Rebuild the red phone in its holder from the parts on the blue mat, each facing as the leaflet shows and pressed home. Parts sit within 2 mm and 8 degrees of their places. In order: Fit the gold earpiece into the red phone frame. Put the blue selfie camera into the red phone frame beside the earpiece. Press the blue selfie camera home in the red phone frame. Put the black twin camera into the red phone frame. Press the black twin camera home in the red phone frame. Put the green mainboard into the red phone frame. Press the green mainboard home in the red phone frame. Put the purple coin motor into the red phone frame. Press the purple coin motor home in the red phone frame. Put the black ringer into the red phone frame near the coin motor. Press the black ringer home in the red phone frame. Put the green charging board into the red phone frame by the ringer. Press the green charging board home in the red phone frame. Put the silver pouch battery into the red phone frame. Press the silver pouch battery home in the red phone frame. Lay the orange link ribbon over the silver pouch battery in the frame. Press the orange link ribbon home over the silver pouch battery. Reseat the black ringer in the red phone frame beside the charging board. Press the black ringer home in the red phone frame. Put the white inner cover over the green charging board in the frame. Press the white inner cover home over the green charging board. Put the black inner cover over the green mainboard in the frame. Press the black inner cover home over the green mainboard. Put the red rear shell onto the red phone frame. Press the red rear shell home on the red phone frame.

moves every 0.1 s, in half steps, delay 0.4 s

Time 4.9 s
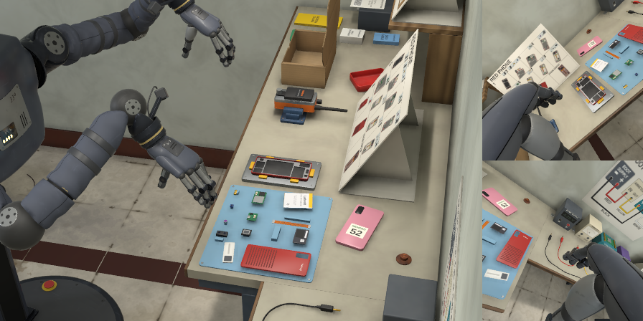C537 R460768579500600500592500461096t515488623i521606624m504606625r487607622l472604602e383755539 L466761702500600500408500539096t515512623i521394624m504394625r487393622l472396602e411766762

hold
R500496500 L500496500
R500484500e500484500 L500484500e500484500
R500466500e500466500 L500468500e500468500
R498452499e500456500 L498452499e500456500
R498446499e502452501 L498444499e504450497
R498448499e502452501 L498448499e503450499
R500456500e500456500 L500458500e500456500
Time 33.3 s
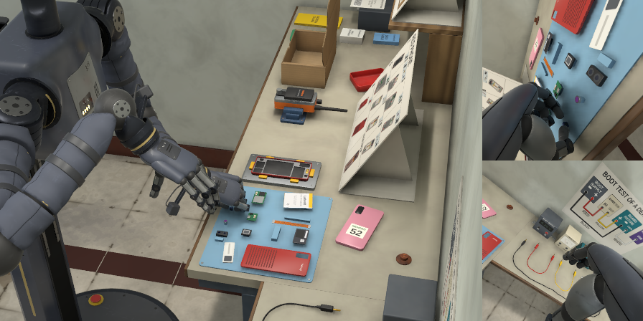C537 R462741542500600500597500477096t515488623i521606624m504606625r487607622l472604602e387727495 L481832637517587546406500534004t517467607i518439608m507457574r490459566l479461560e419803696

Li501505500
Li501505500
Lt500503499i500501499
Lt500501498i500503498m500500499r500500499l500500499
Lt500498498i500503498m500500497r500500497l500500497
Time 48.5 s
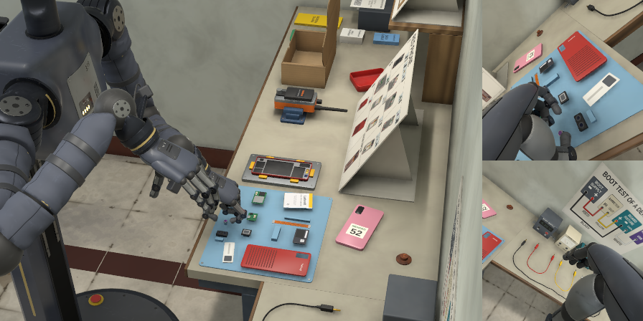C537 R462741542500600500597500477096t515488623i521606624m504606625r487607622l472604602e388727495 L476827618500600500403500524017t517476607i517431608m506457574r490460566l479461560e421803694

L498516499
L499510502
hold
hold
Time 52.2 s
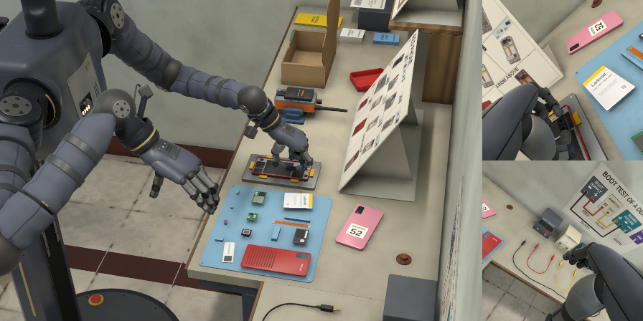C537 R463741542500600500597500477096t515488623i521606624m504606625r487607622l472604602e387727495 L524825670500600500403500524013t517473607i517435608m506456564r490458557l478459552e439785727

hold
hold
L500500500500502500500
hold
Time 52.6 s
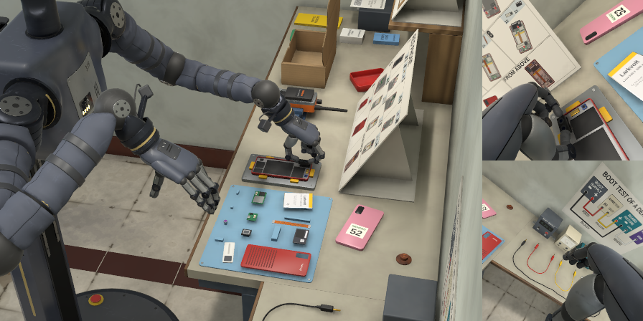C537 R462741542500600500597500477096t515488623i521606624m504606625r487607622l472604602e387727495 L528827675500600500403500524013t517473607i517435608m506456564r490458557l478459552e440784729

hold
L498504499
L500510500
L500510500
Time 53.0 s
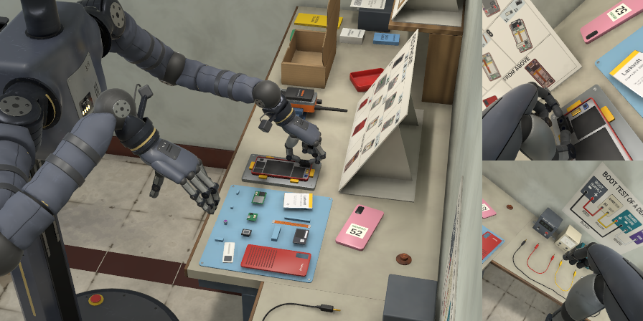C537 R462741542500600500597500477096t515488623i521606624m504606625r487607622l472604602e387727495 L529828675500600500403500525013t517473607i517435608m506456564r490458557l478459552e440784729

L500506500
hold
hold
hold
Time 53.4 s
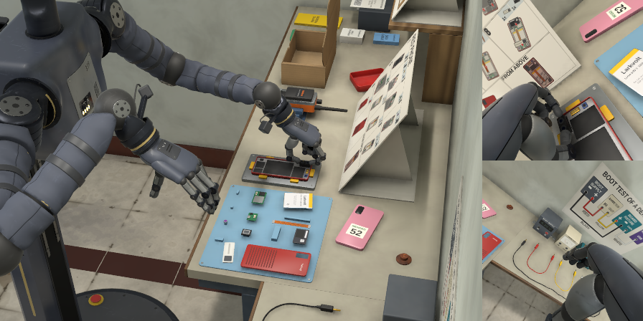C537 R462741542500600500597500477096t515488623i521606624m504606625r487607622l472604602e387727495 L529829675500600500403500525013t517473607i517435608m506456564r490458557l478459552e440784728

Lt500498499i501503499
Lt500501500i500501500
Lt500502500i500498500
Lt499503500i499497500
Lt500502500i500496500m500500502r500501502l500500501
Lm500501505r500502503l500501504
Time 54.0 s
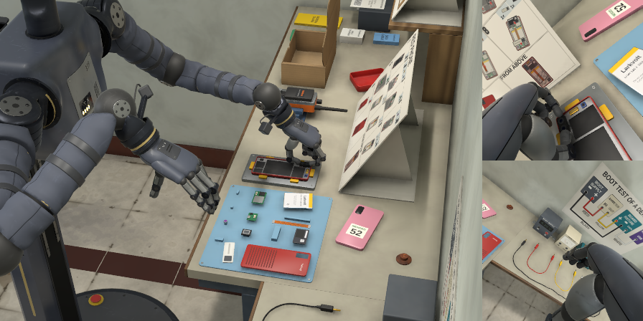C537 R462741542500600500597500477096t515488623i521606624m504606625r487607622l472604602e387727495 L529830675500600500403500525013t517473607i518435608m506456564r490458557l478459552e440784728

L500496500t500499499m500500506r500501506l500501503
L500488500i500500499m500500506l501502503
L500486500m500500505r500501503l501501503
Lr500500502
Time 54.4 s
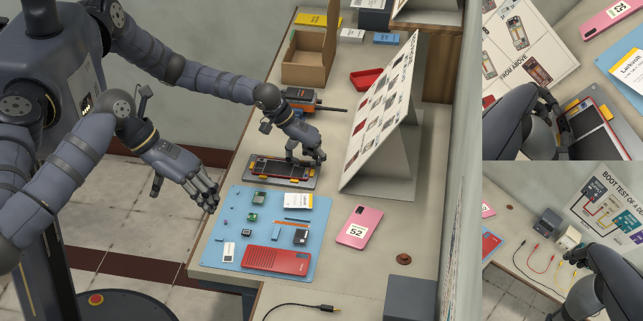C537 R462741542500600500597500477096t515488623i521606624m504606625r487607622l472604602e387727495 L529829675500600500403500525017t517476607i517432608m506456566r490459558l478459553e440784728

Lr500500502l500500502
Ll500500502
Lr500500501
Lt500495500i500505500
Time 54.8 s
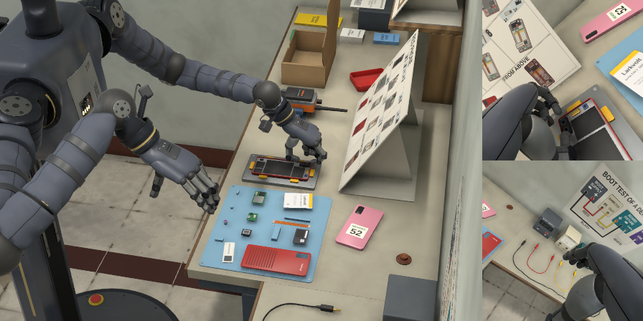C537 R462741542500600500597500477096t515488623i521606624m504606625r487607622l472604602e387727495 L529828675500600500403500525016t517475606i517432607m506456573r490460564l479461557e440784729

hold
L501500503i500505500
Li501505500
Lt501499500i501505500
L501500503t501498500i501505500
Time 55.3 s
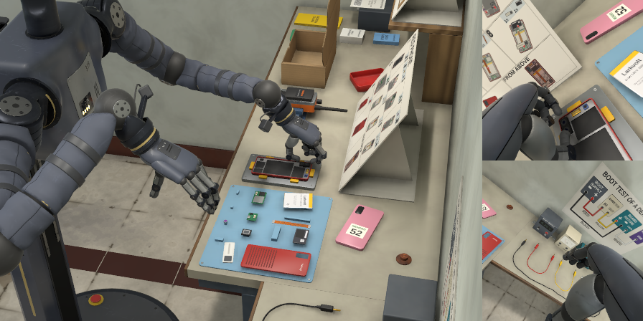C537 R462741542500600500597500477096t515488623i521606624m504606625r487607622l472604602e387727495 L529828675500600500403500525011t517471606i517435608m506456574r490460566l479461559e440784729

L501502503500498500500t500497500i500505500
Lt500496500i500505500
L500502500t500496500i500505500
L499502502t500497500i501505500
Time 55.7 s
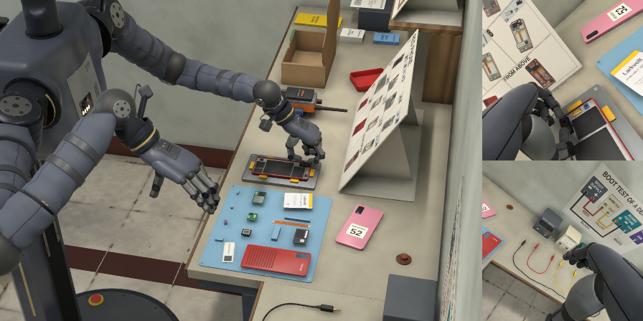C537 R462741542500600500597500477096t515488623i521606624m504606625r487607622l472604602e387727495 L529828675500600500403500525005t518469606i519441608m506456574r490460566l479461559e440783729

L499504502t500497500
L502504501t500497500
L502506501t500497500
L500508500t500496500
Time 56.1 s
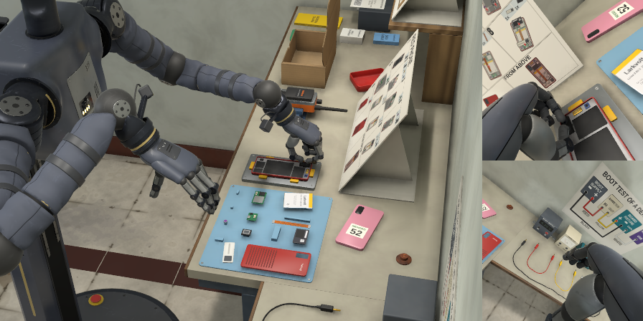C537 R462741542500600500597500477096t515488623i521606624m504606625r487607622l472604602e387727495 L529828676500600500403500524000t518464606i519447608m506456574r490460566l479461559e440784729

L498514499t500495500
L498522499t500500499
L497532501t500498498i500503498m500500499r500500499l500500499
L497544501t500497498i500504498m500500497r500500497l501500497
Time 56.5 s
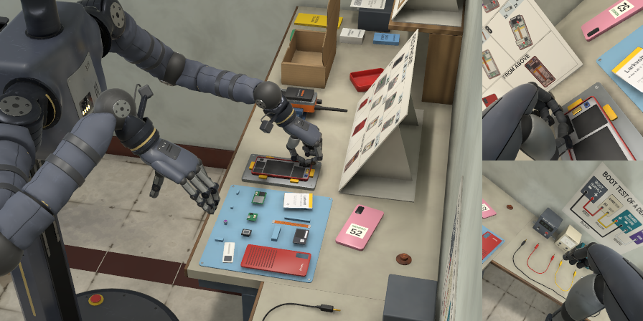C537 R462741542500600500597500477096t515488623i521606624m504606625r487607622l472604602e387727495 L529829676500600500403500524000t518461607i520448608m506456574r490460566l479461559e440784729

L497546501t501497500
L495544502i500503501m500500497r500500497l501500497
Lm500500497r500500497
Lm500500497l500500498
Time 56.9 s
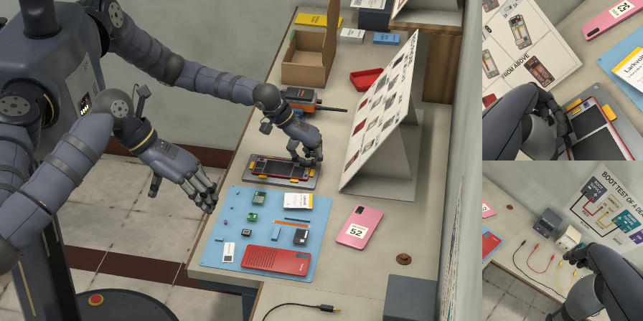C537 R462741542500600500597500477096t515488623i521606624m504606625r487607622l472604602e387727495 L530830675502600499403502524000t517461604i520450605m506456572r490460564l479461558e440784728

Lm500500497r500499497l500499498
L495534502t501498501i500500502m500500499r499500499
L495518502t500505504i498492503m500500502r499500502l500500502
L495504502t500512504i498482504m500499504r500500504l500500503
